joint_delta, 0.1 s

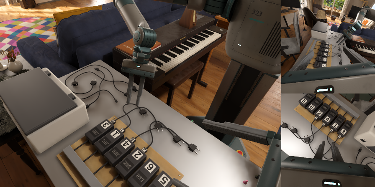R joints 99 62 -117 131 -122 55 48, 549 -268 107, 41 20 -89, 50 -86 4, 28. L joints 64 29 -38 81 -74 82 -26, 695 66 310, -2 -88 -47, -93 -16 34, 128. Torso joints 708. Camera 913 102 647, -54 -49 -69, -70 71 4

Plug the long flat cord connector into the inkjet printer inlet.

R556572452453692429140500 L501500500499500500500500 T499
